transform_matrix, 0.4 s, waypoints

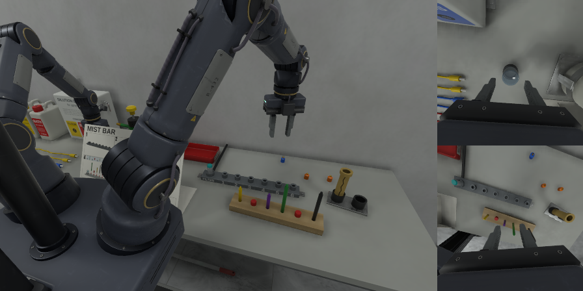R 440 -438 281, 0 0 -100, 36 -93 0, 41. L 491 384 89, 0 0 -100, 3 -100 0, 63. Base. Camera -203 -443 613, 81 27 -52, 30 -95 -3
right matrix: 0.931 0.365 -0.001 0.440 0.365 -0.931 0.003 -0.438 0.000 -0.003 -1.000 0.281; gripper: 0.041
left matrix: 0.999 0.034 -0.002 0.491 0.034 -0.999 0.004 0.384 -0.002 -0.004 -1.000 0.089; gripper: 0.063
base: 0.000 0.000 0.000

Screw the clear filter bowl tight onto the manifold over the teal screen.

right matrix: 0.931 0.365 -0.001 0.441 0.365 -0.931 0.003 -0.437 0.000 -0.003 -1.000 0.281
left matrix: 0.999 0.034 0.006 0.492 0.034 -0.999 -0.005 0.383 0.006 0.005 -1.000 0.036
